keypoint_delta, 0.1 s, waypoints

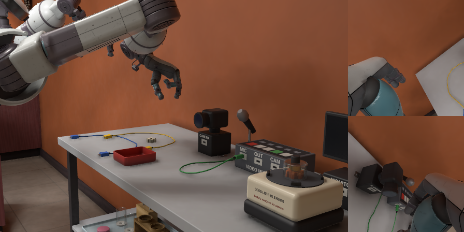R -19 223 1591, 12 78 -62, 99 -6 12, 21, tips 22 29 153, 22 87 155, 9 54 93. L -356 84 1956, -4 100 9, -85 1 -52, 119, tips 22 14 152, 30 -130 154, 6 -130 154. Base. Camera 462, 0 19 98, 100 0 0

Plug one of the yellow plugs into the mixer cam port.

R492509533465499507456500487t500500500i500500500m500500499 L499501503501499498501501498 B500500500
